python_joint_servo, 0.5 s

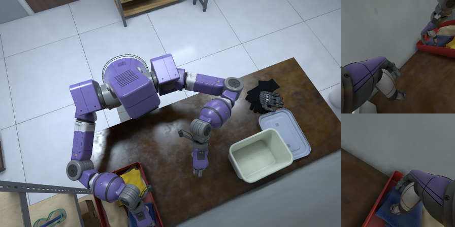R joints 101 30 -57 92 41 -81 48, 656 -98 39, 2 6 -100, 100 4 2, 46, tips 15 16 125, 24 77 126, 6 77 125, -10 40 66. L joints 120 65 -66 127 67 -76 48, 518 185 143, 10 -3 -99, -96 25 -11, 44, tips 15 -17 124, 24 -76 125, 7 -76 125, -10 -40 66. Torso joints 262. Base. Camera 611 31 1200, -33 11 -94, 33 94 0
right.servo_j([1.770, 0.525, -0.994, 1.606, 0.721, -1.418, 0.839])
right.gripper.move(0.046)
right.move_thumb(0.015, 0.016, 0.125)
right.move_index(0.024, 0.077, 0.126)
right.move_middle(0.006, 0.077, 0.125)
right.move_ring(-0.010, 0.040, 0.066)
left.servo_j([2.087, 1.134, -1.154, 2.222, 1.170, -1.330, 0.832])
left.gripper.move(0.044)
left.move_thumb(0.015, -0.017, 0.124)
left.move_index(0.024, -0.076, 0.125)
left.move_middle(0.007, -0.076, 0.125)
left.move_ring(-0.010, -0.040, 0.066)
torso.move(0.262)
base.move(0.000, 0.000, 0.000)

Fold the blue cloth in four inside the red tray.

right.servo_j([1.731, 0.537, -0.984, 1.605, 0.704, -1.380, 0.864])
right.move_index(0.024, 0.078, 0.126)
left.servo_j([2.087, 1.133, -1.154, 2.221, 1.170, -1.330, 0.832])
left.move_thumb(0.015, -0.018, 0.124)
